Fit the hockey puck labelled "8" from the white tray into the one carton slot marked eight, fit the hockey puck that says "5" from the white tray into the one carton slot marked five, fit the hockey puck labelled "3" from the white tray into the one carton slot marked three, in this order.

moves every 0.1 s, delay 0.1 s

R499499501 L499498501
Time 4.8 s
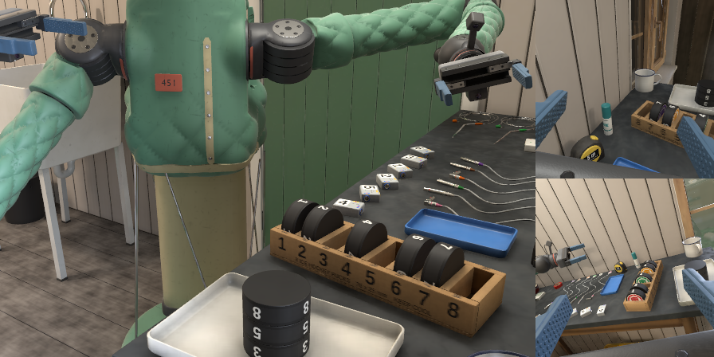C520 R423519460595508469468514406110e332630508 L587541465487511401404526515110e640520636

R502500499
R507503495499500501500
R516509487493501504500
R525514479485503509500
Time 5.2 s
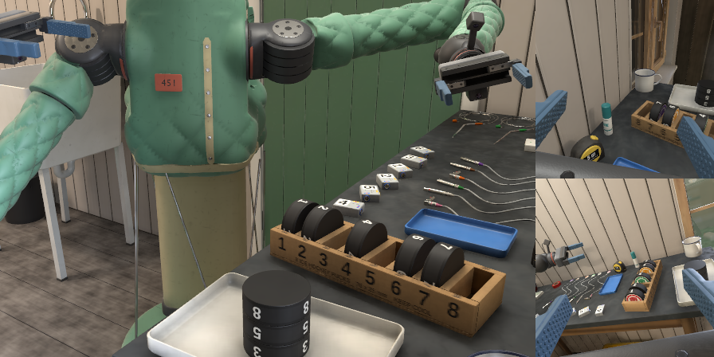C520 R425521458594508468468512406110e333630507 L587541465488511401404525515110e640520636

R530517476478503515500
R529518476474503520500
R528518476472503522500
R528518477471502523500e500481483
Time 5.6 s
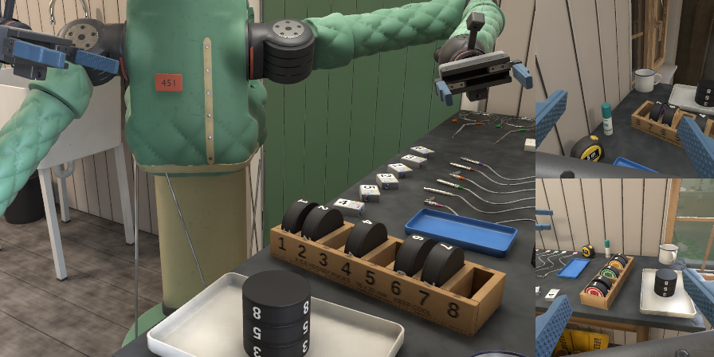C520 R438529447590519460466472410110e334627503 L587541465487511401404525515110e640520636

R527518477472500524500e501479481
R527517476474499525500e500476480
R527517476474498526500e501472478
R527517477475497527500e503470477
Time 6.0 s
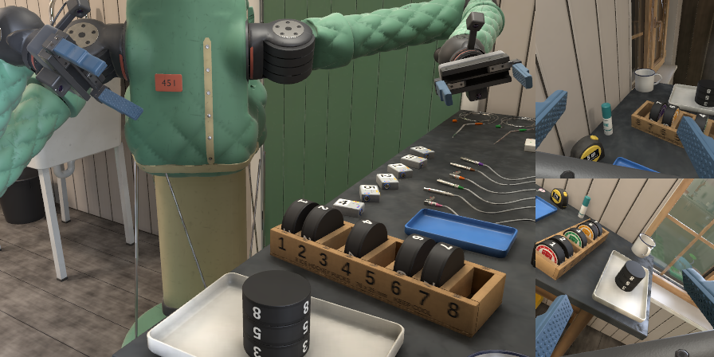C520 R451537436580532450485429431110e333618495 L587541465488511401404525515110e640520636

R527517477476496527500e505470477
R527516477477495528500e507468476
R526517477479494529500e510467475
R526516477480493529500e513467476
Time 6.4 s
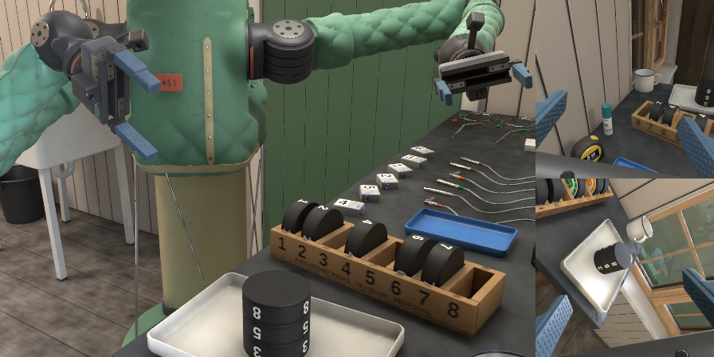C520 R463545425568545441523412459110e335604485 L588541465488511401404525515110e640520636

R527516477481491530500e516465475
R527516478482491531500e519464475
R527516477483490531500
R526515478485489531500
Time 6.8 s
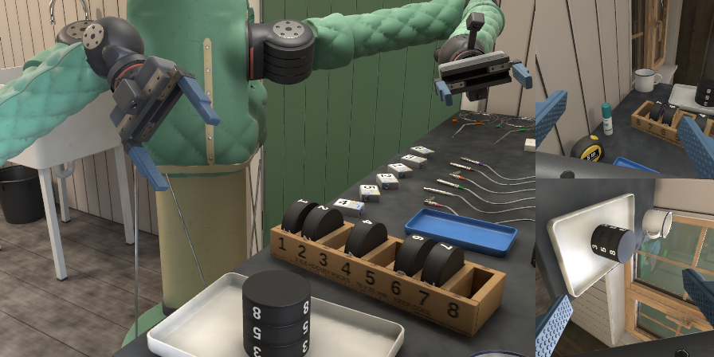C520 R476553414552556435566425489110e341589475 L588541465488511401404525515110e640520636

R526516478487488531500
R525516478488488531500
R525517477489487532500e533466482
R525518477491487532500
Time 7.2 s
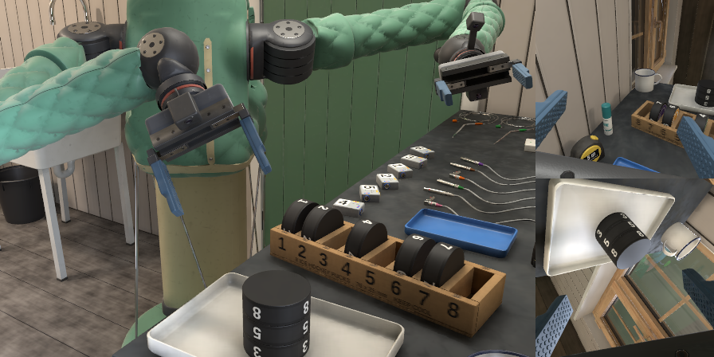C520 R487561403535564432592464515110e350572465 L588541465488511401404525515110e640520636

R523520477494489526500
R520521477496492517500
R514518482498496509500
R508513488
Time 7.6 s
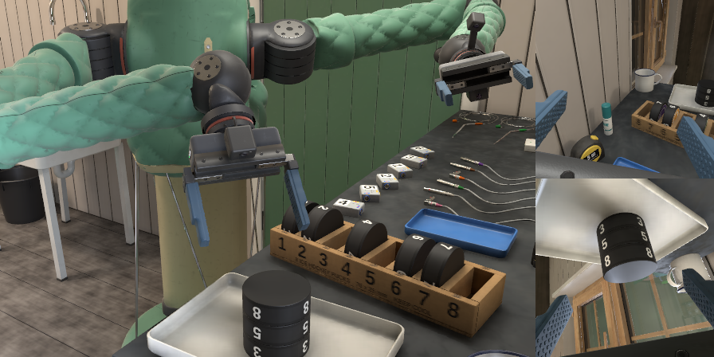C520 R497571392523568431595499530110e363561460 L588541465487511401404525515110e640520636

R503506495
R499501499
hold
hold
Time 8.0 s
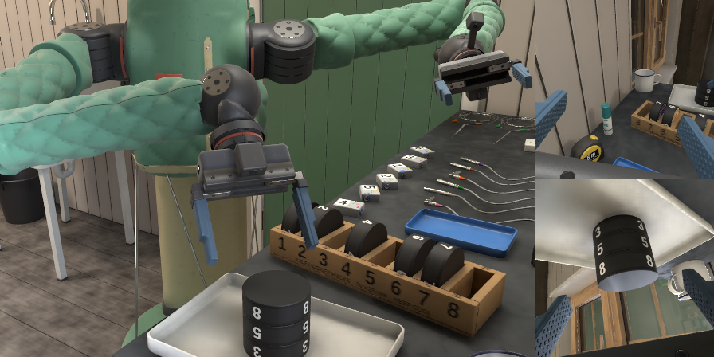C520 R499574390522569431595500530110e367561459 L587541465488511401404525515110e639520636

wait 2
R499498501
R498497501
R497496502
hold
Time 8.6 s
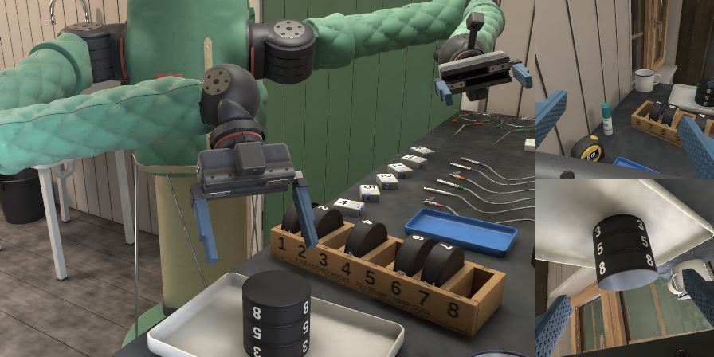C520 R498573390522569431595500530110e367561459 L587541465487511401404525515110e640520636

R499498501
hold
hold
R500501498
R502504495500500500496
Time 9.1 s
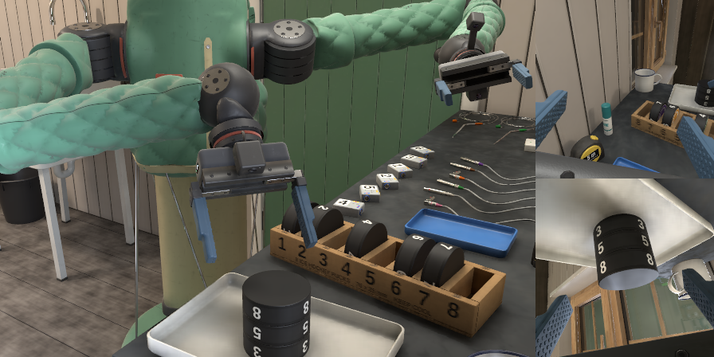C520 R498573390522569431595500530110e366561459 L588541465487511401404525515110e640520636

R504509489
R506513485500499500486e513511500
R506515484
R505513487500500499497
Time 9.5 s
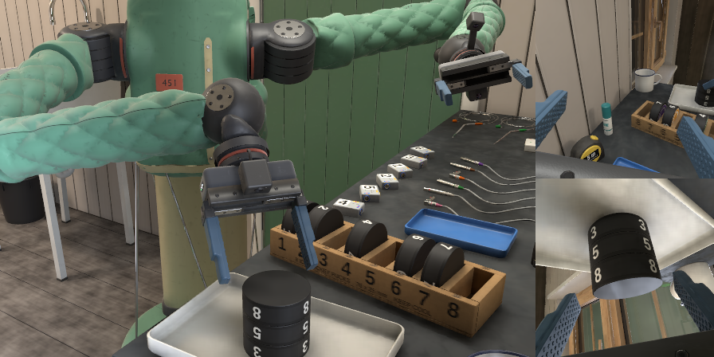C520 R501578384522569431595500531093e369563459 L588541465487511401404525515110e640520636

R502508491
R501504495
R500501498
hold
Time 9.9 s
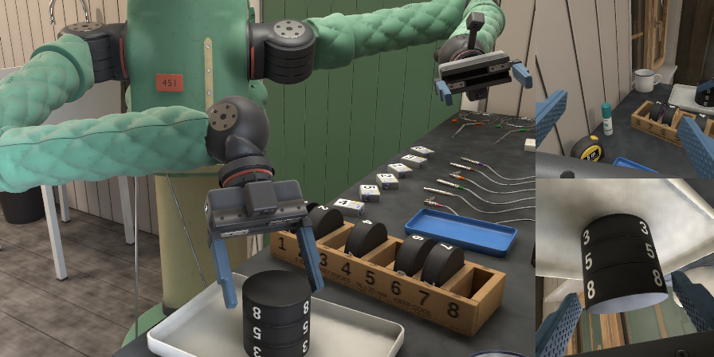C520 R502582380523569431595500531090e371565459 L587541465487511401404525515110e640520636

R499498501500500500460
R499498501500500500460
R499498501500500500490
R499498501500500500490
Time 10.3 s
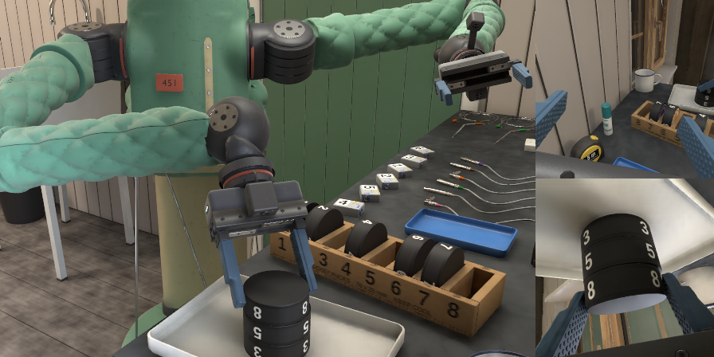C520 R502582380523569431595500531072e372565459 L587541465487511401404525515110e640520636

R499498501499500500490
R499498501499500500490
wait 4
R499493501
R499486501500501499500
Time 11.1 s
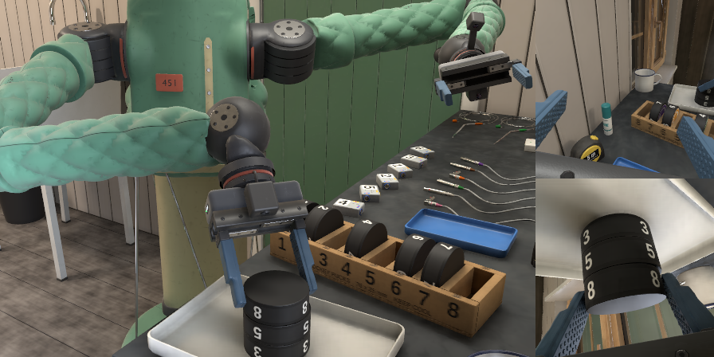C520 R502582380522569431595500531072e372565459 L587541465487511401404525515110e640520636

R501473502502504495500
R504463503505508489500
R510463505508515481500e519505499
R516471506511520475500e528516500
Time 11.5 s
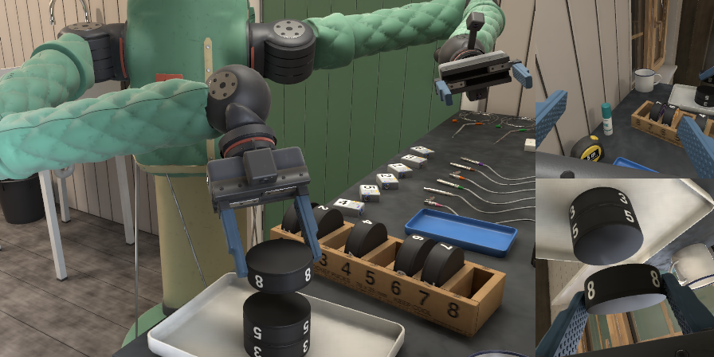C520 R504570381524569432597487521072e373562458 L587541465487511401404525515110e640520636

R521481507512522474500e532522502
R526485508513523473500
R528491510514524473500
R528494509514524473500
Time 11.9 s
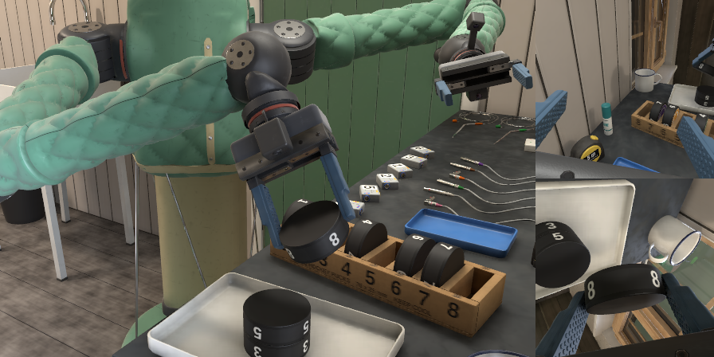C520 R514563383530571437585449484072e385569459 L588541465487511401404525515110e640520636

R528496510514523474500
R528496510515524475500e543524510
R529496510517524475500e546524512
R530496510517524475500e543518512
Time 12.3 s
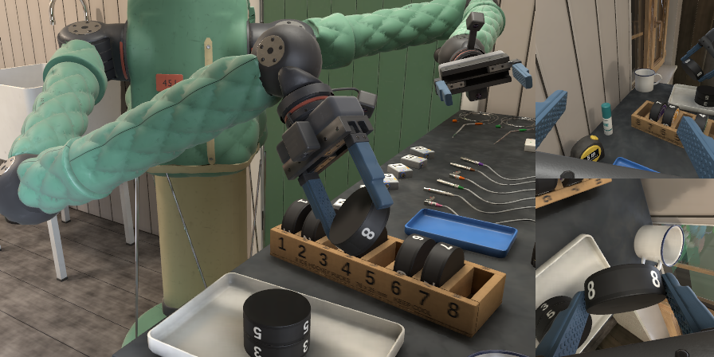C520 R527562387536572441548431445072e401579462 L587541465488511401404525515110e640519636

R530497510517524475500e533505507
R529495510517524476500e525495503
R527496510518524477500e525495503
R528495511520524477500e525492503
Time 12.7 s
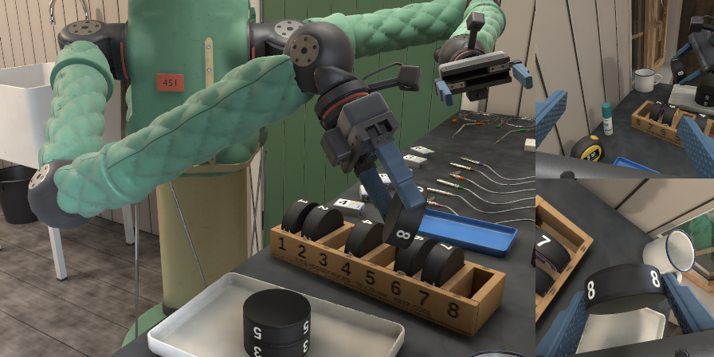C520 R540562391542572446497441419072e414583465 L587541465487511401404525515110e640519636

R528496510520524478500e521487501
R529495510520524479500e519483500
R529498510520524479500e520484500
R529501510520522480500e521490503
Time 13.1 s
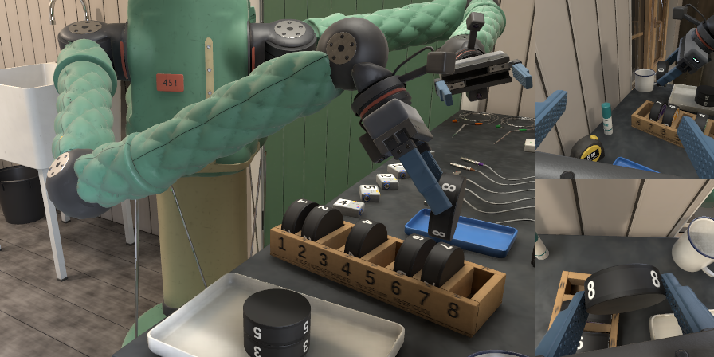C520 R553561394548573451452475416072e422578465 L588541465488511401404525515110e640519636

R524515509514516486500e517500505
R518529507508509493500e508502503
R508529504e502505502
R501522502e501508503
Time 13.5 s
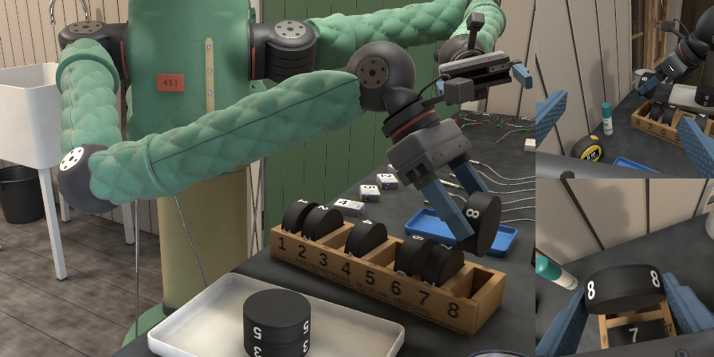C520 R564570397551573454433499425072e426576465 L588541465487511401404525515110e640519636

R499513502
R499506501
hold
R498499501
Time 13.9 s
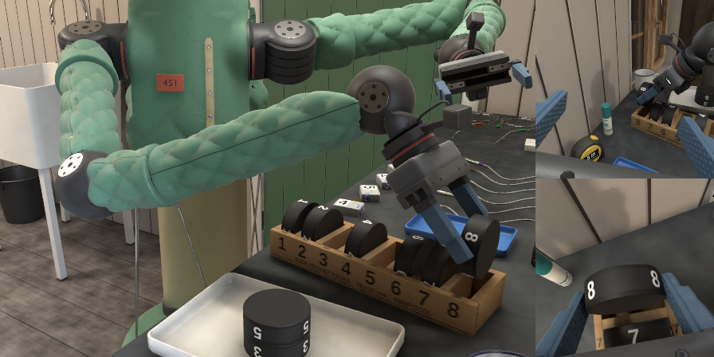C520 R564576397551573454434500425072e425579466 L587541465487511401404525515110e640519636

hold
R499498501500500499500
R499497501
hold
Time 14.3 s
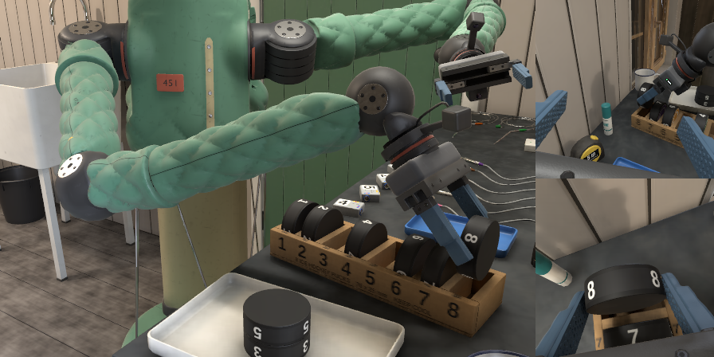C520 R564576397551573455434500425072e425579466 L587541465487511401404525515110e640519636

R498499501
R498502502
R498503502
R499503501
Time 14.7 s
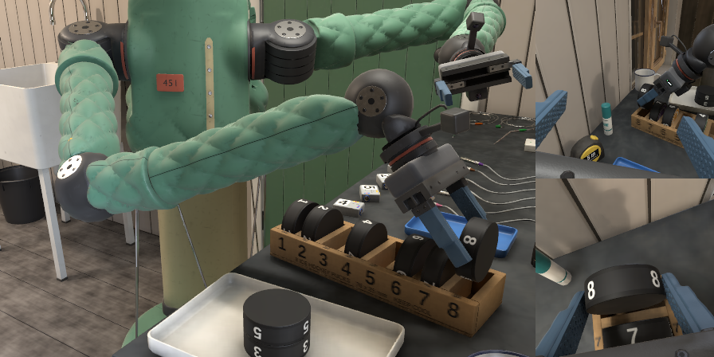C520 R563577398551573455434500425072e425580466 L587541465487511401404525515110e640519636

R499503501500500499500
R499503501
R498503501
R499503501
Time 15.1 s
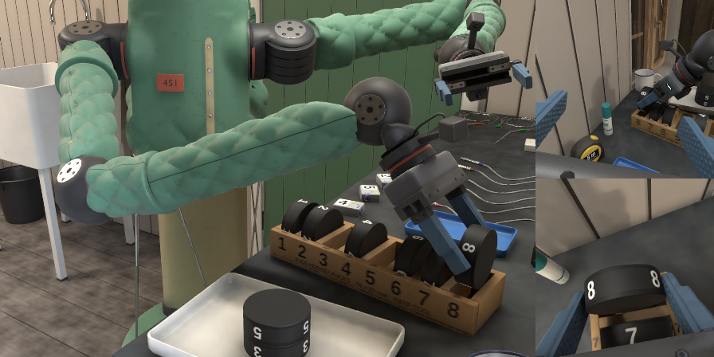C520 R563579397552573455434501425072e424582466 L588541465487511401404525515110e640519636

R499503501
R499503501
R499503501
R499503501
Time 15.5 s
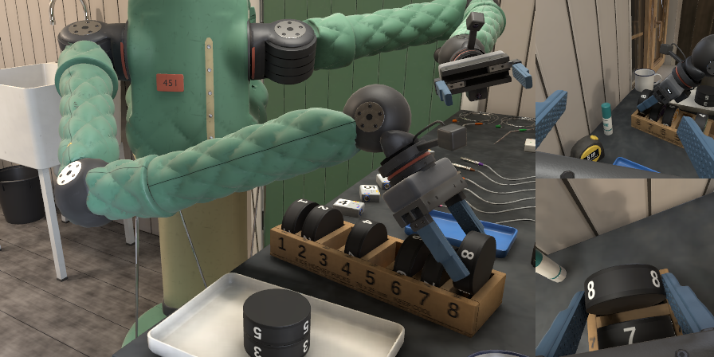C520 R563582398552573455434501425072e424583467 L587541465487511401404525515110e640519636

R499503501
R499504501
R499504501
R499503501499500500514
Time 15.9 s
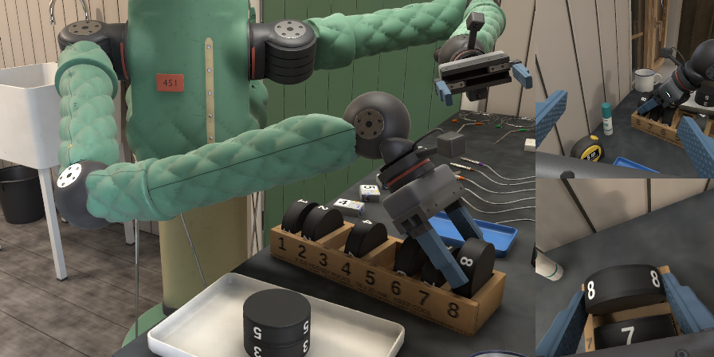C520 R563584397552573454433501425072e423584467 L588541465487511401404525515110e640519636

R499501501
hold
hold
hold
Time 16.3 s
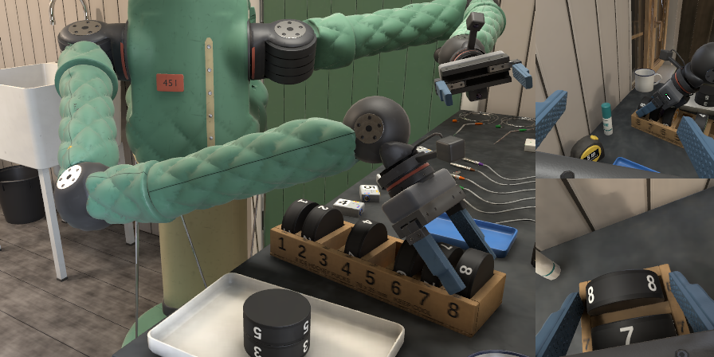C520 R563585397552572454433500425086e423585467 L588541465487511401404525515110e640519636

hold
R500487500
R501475499500500500489
R501469500
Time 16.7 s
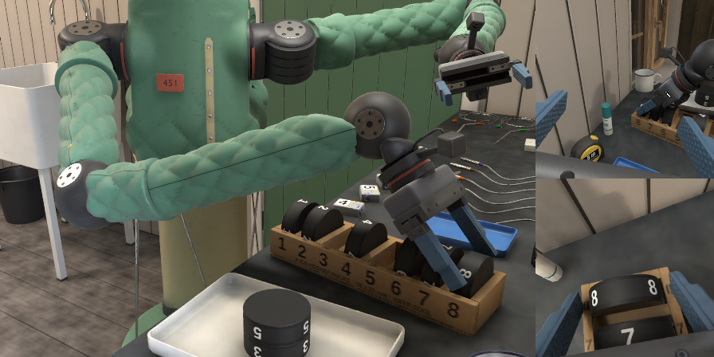C520 R564582397552572454433500425086e423584467 L587541465487511401404525515110e640519636

R501472500
R500482500
R499492500
hold
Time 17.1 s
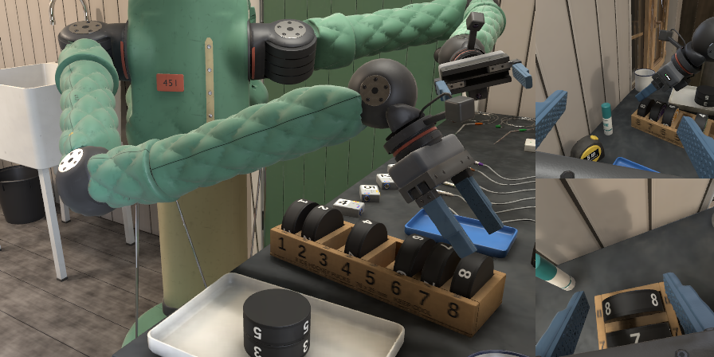C520 R564573397551572454433500425075e425577466 L588541465487511401404525515110e640519636

R499498501500500500460
R500498502500500500460
R500498502500500500460
R499498501500500500460
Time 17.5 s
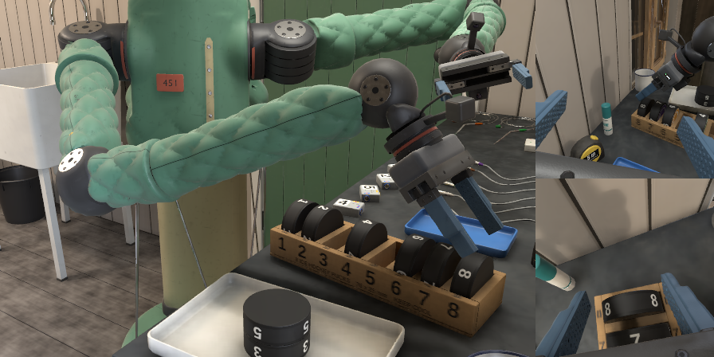C520 R565573397551573454433500425060e426577465 L588541465487511401404525515110e640519636

hold
hold
hold
R499501501
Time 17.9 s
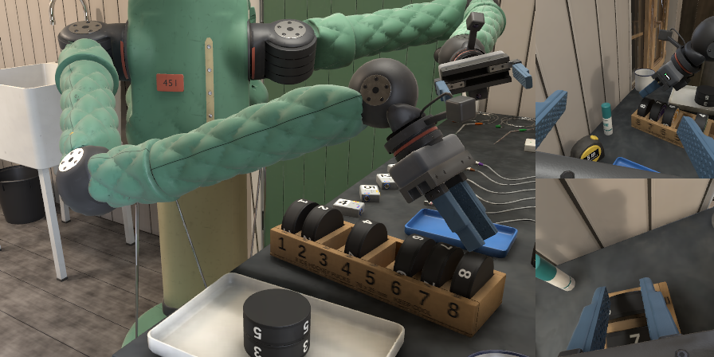C520 R564573397551573454433500425031e426577465 L587541465487511401404525515110e640519636

R499505501
R499508501
R499508501
R499506501
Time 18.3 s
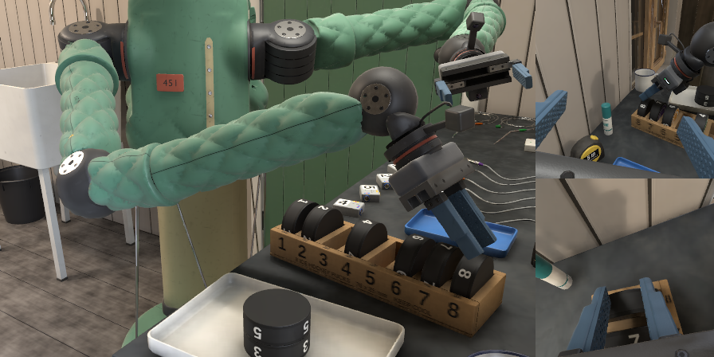C520 R565576397551573454433500425031e425578466 L588541465487511401404525515110e640519636

R498505501
hold
hold
hold
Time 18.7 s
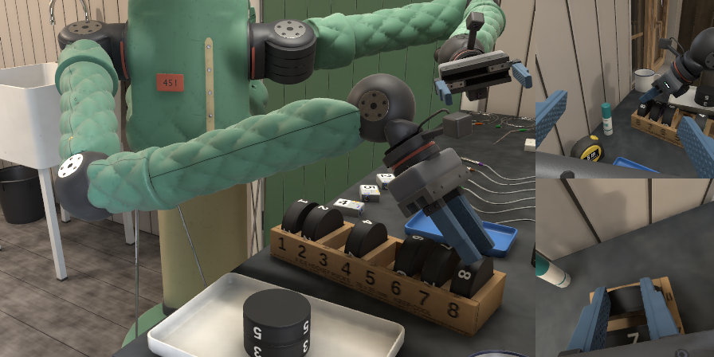C520 R564578397552572454434500425031e425580466 L587541465487511401404525515110e640519636

R499494500
R498485500499499501513e509495501
R495472501494493505500e505483496
R491465501488487511527
R483468501484482515500
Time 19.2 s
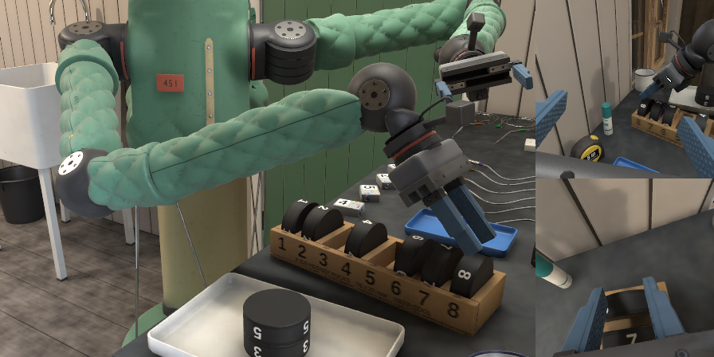C520 R564573396551572454437495422044e425577465 L588541465487511401404525515110e640520636

R475477500481479518513
R469488499481478520500
R467495499481477521514
R466499499481477521500
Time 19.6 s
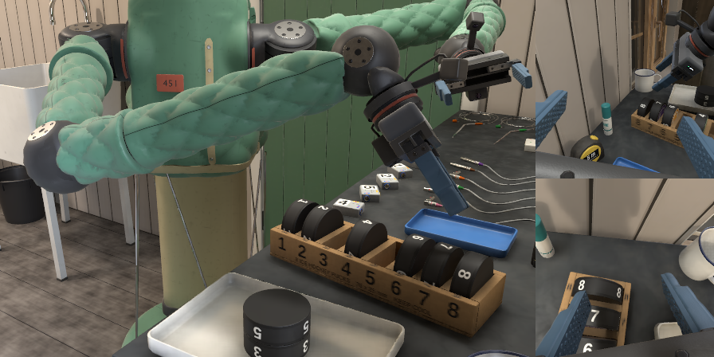C520 R554563396546572449468460414071e414564460 L587541465487511401404525515110e640519636

R466501500482478521513
R466501500483478522500
R466501500483477523510e473482496
R466500499484477523500
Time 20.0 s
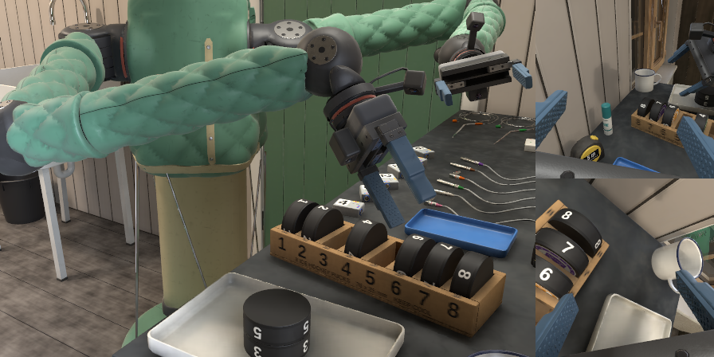C520 R540564396541572443514434426098e398555457 L587541465487511401404525515110e640520636

R466501500485478523500
R465501500485478524500
R466501500485478524500
R466501499485478525500
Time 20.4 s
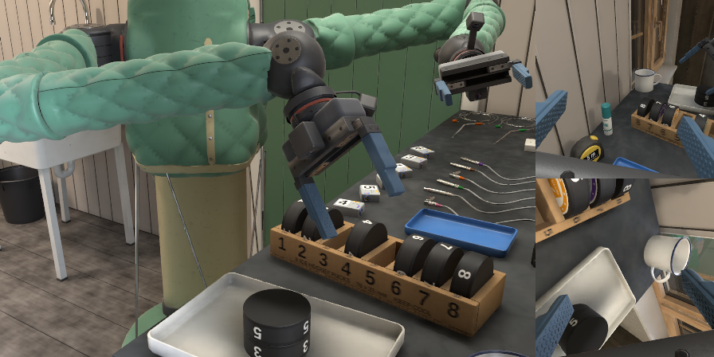C520 R525565396535571439559433455108e384545456 L587541465487511401404525515110e640520636

R466501499486478525500
R465501500487478526500
R466503499487478526500
R469508497488478526500
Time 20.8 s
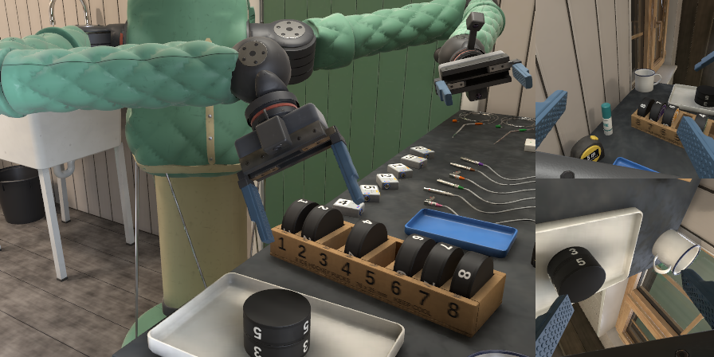C520 R511566395529570434590457493108e371533457 L587541465487511401404525515110e640520636

R472515494489479526500
R481521492492484520500
R489526490494489515500
R496521492497495507500
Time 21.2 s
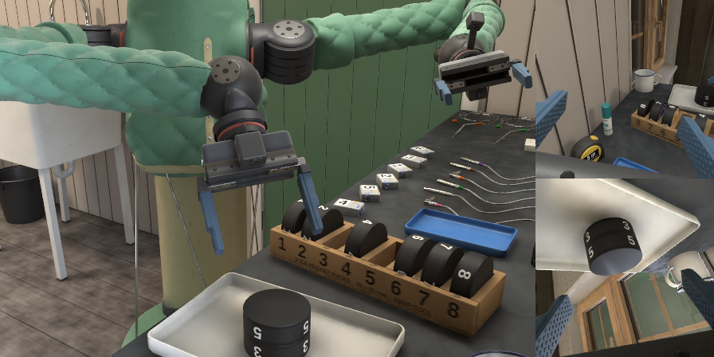C520 R500573393524569431596493526108e364526459 L587541465487511401404525515110e640520636

R500513496499498502500
R500506499
hold
R499498501
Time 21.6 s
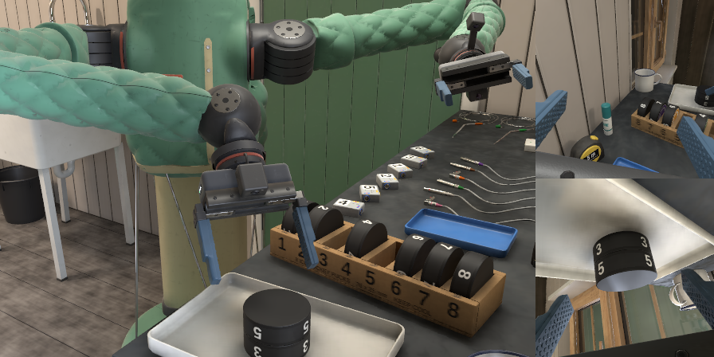C520 R499580390522568431595500531108e365528459 L587541465487511401404525515110e640520636

hold
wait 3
R500498501
hold
hold
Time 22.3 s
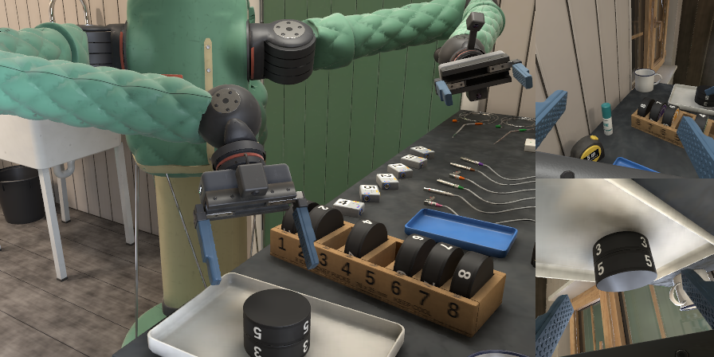C520 R499580390522568431595500531108e365528459 L587541465487511401404525515110e640520636

hold
R500501498
R501505494500500500497
R503510488
R504513485500501499487
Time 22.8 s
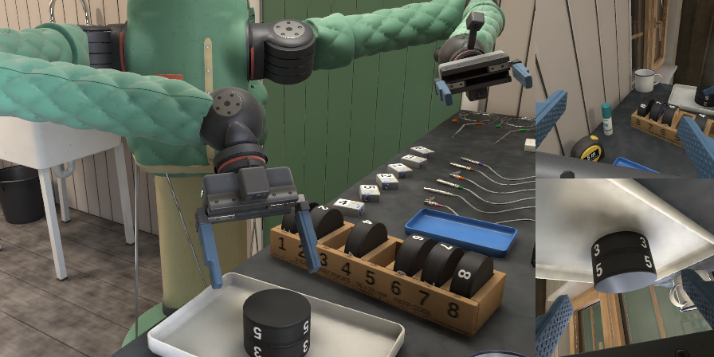C520 R500581388522569431595500531105e366529458 L587541465487511401404525515110e640520636

R503513485
R503510488500500500500
R502506493
R500503497
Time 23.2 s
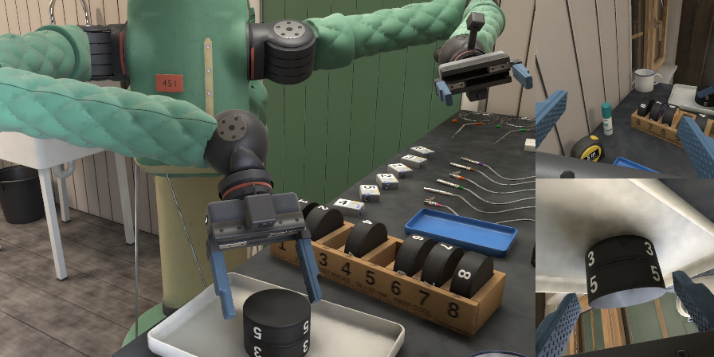C520 R502587382522569431595500530092e370533458 L587541465487511401404525515110e640520636

R499500499
R499499500
hold
R499499501500500500460
R499498501500500500460
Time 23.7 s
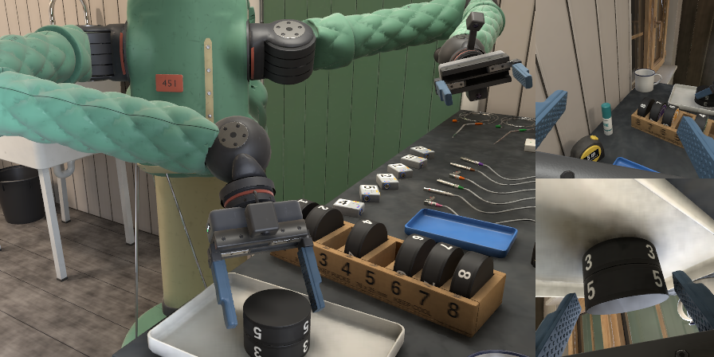C520 R502589380522569431595500530092e370533457 L587541465487511401404525515110e639520636

R499498501500500500460
R499498501500500500460
R499498501500500500490
R499498501500500499490
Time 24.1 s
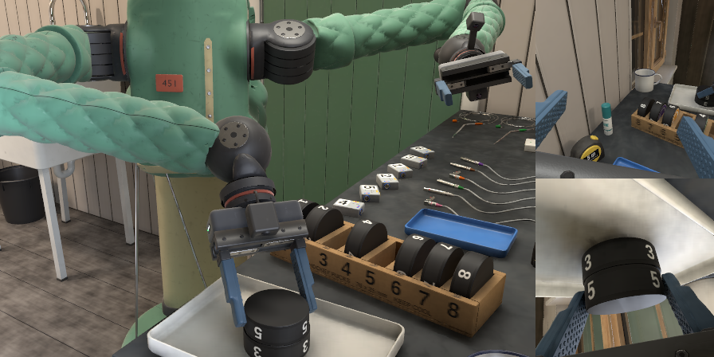C520 R502589380522569431595500530072e370533457 L588541465487511401404525515110e640520636

R499498501500500499490
R499498501500500500490
hold
hold
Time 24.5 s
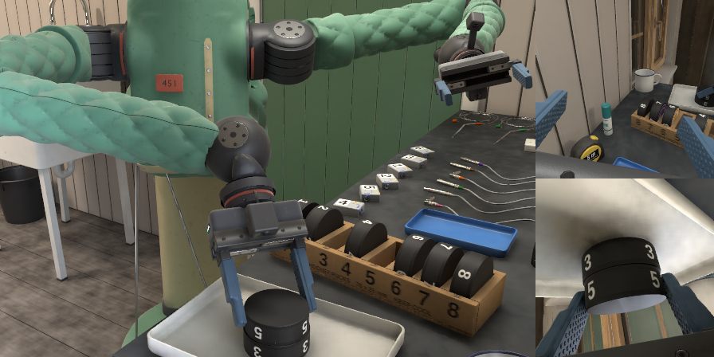C520 R502589380522569431595500530072e370533457 L587541465487511401404525515110e640520636

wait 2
R499493501
R499486501500500499500
R499473501501503495500
R499463502504508489500
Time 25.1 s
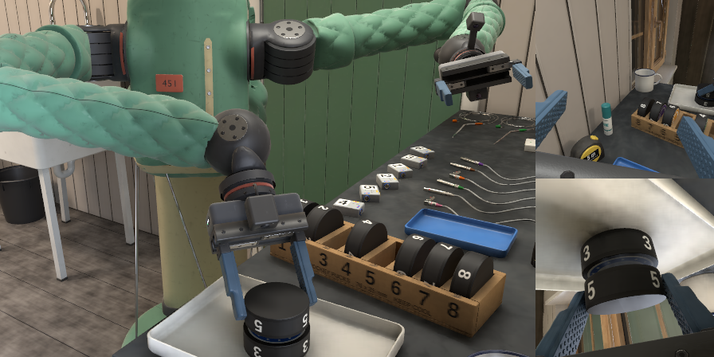C520 R502585380523569431595498530072e370532457 L588541465487511401404525515110e639520636

R501462503508515481500
R504466505511521475500
R507473508512522473500
R511476511513523473500
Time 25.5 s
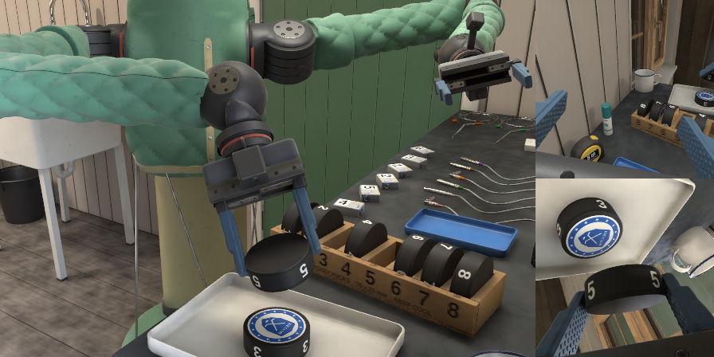C520 R504570382527570434594467503072e368532458 L587541465488511401404525515110e639520637

R515480515514523474500
R518484518515523474500
R519490520515523474500
R519494520515523474500
